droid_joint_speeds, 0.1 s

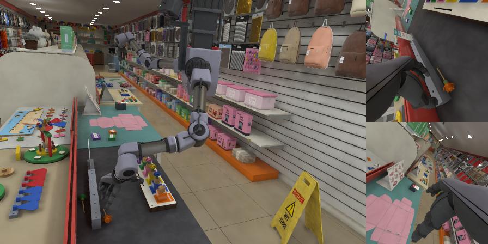R joints 78 47 50 158 94 -152, 540 -747 610, -6 -20 -98, 15 -97 19, 96, tips 15 -12 123, 26 105 124, 5 106 125, -16 106 122, -40 102 103. L joints -1 43 79 75 -57 -100, 442 517 103, 36 24 -90, -31 94 13, 57, tips 15 -11 125, 24 -83 126, 5 -83 125, -11 -40 67, -27 -37 60. Torso joints 628. Base. Camera 277 1439 745, -14 -95 -28, -99 12 8

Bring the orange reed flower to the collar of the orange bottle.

[0.00, 0.00, 0.00, 0.00, 0.00, 0.00, 0.00, 0.000, 0.000, 0.000, 0.000, 0.000, 0.000, 0.000, 0.000, 0.000, 0.000, 0.000, 0.000, 0.000, 0.000, 0.000, 0.01, -0.04, -0.08, 0.01, 0.02, -0.08, 0.41, 0.000, 0.000, 0.000, 0.000, 0.000, 0.000, 0.000, 0.000, 0.000, 0.000, 0.000, 0.000, 0.000, 0.000, 0.000, 0.000, 0.000, 0.000, 0.00]
